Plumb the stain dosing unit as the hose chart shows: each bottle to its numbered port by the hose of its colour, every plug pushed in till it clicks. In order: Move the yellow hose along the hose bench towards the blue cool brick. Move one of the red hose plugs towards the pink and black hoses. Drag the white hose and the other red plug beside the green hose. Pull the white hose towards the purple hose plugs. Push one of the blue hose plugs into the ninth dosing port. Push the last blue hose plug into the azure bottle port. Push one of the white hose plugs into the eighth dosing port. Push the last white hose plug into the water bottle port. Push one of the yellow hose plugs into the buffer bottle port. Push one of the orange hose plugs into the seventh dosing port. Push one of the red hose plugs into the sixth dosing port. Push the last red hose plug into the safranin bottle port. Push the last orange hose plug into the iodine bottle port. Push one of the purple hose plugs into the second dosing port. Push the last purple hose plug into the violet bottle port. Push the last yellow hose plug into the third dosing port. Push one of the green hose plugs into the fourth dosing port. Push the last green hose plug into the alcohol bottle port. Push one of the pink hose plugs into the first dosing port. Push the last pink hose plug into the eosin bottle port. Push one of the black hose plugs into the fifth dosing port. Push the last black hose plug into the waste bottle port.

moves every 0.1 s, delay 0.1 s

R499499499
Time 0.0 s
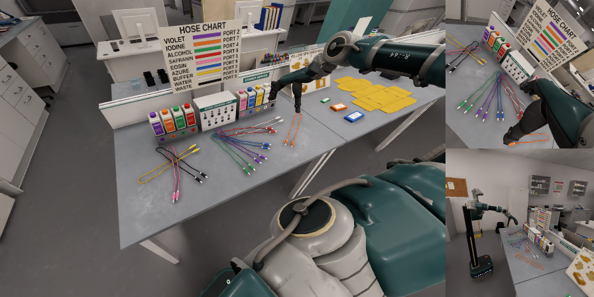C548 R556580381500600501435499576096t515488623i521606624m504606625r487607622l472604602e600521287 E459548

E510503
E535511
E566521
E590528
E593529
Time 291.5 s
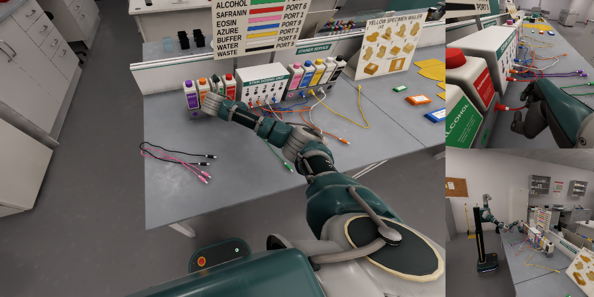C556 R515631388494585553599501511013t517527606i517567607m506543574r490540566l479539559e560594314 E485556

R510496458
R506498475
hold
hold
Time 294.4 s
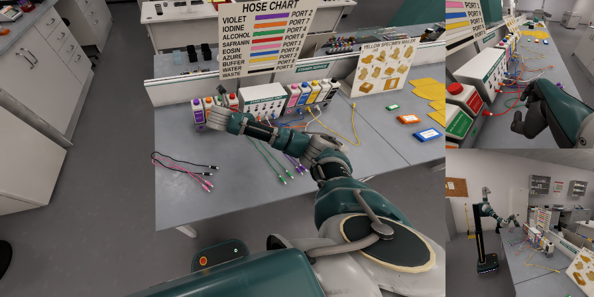C556 R520629372494585553599500510013t517527606i517567607m506543574r490540566l479539559e571595309 E485556

B504453571
B505450576
B505450579
B505451577
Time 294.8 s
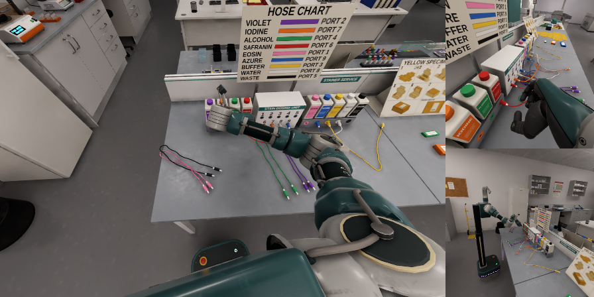C556 R519629372494585553599501510013t517527606i517567607m506543574r490540566l479539559e570595309 E485556

B504455572
B504460563
B503467552
B502475538
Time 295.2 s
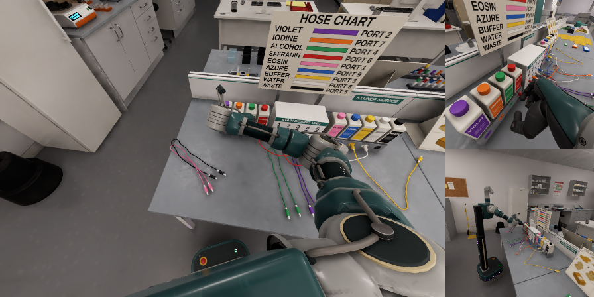C556 R519629371494585553599500510013t517527606i517567607m506543574r490540566l479539559e569595309 E485556

B500485524
hold
hold
hold
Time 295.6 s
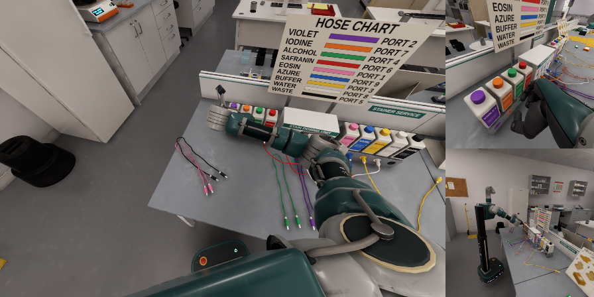C556 R518629371494585553599500510013t517527606i517567607m506543574r490540566l479539559e568595308 E485556

hold
hold
hold
hold
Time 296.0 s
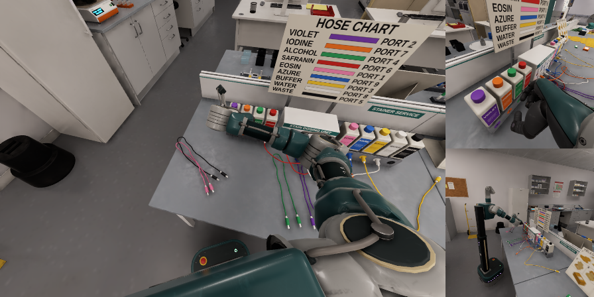C556 R519629371494585553599500510013t517527606i517567607m506543574r490540566l479539559e570595309 E485556

hold
hold
hold
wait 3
R517505484495492499500
